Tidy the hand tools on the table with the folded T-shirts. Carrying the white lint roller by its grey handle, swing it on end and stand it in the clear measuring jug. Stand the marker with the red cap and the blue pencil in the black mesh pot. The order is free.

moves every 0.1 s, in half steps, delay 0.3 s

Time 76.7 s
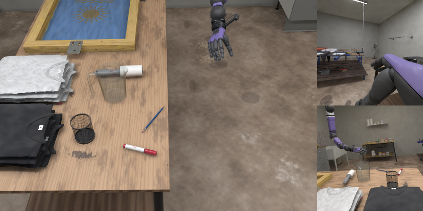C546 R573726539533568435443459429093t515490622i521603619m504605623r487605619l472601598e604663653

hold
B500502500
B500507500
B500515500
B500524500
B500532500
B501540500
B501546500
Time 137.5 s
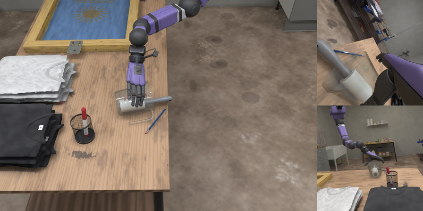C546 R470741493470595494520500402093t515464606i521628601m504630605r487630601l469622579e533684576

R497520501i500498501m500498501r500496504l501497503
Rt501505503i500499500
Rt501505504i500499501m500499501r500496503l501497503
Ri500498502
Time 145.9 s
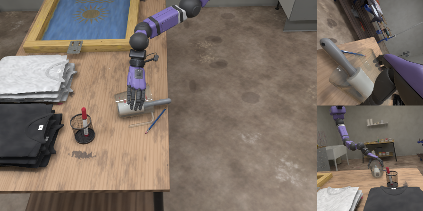C546 R471741491469595494520500402093t515487619i521616612m504614618r487611617l471606595e533683575

hold
hold
Rm501488503r500499500
hold
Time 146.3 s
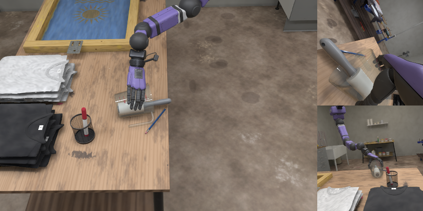C546 R471741491469595494520500402093t515490620i521615612m504613618r487610617l471605596e533683575

hold
R501502498501504498500
R500500496502508496500
R498498490503512495500
R495496487502516492500
R493492483501520489500
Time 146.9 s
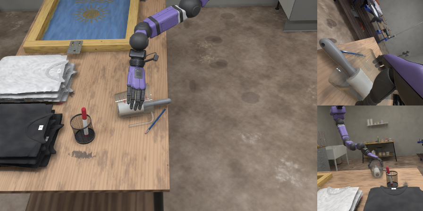C546 R471741490471595494517500402093t515490620i521614612m504613618r487609617l471605596e533683574

R491490482502524487500
R486486480501528485500
R484484479500532482500t500528502m500489503
R481482480499534479500
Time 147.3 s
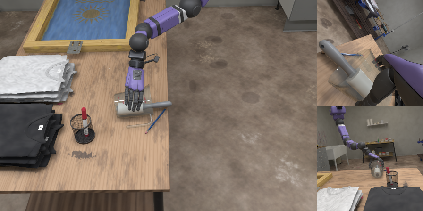C546 R470741488476597498507500400093t515490620i522614613m504612618r487609617l471605596e533681572

R480482481497534479500
R477484484494534479500
R475486488493534479500
R476488490492534480500
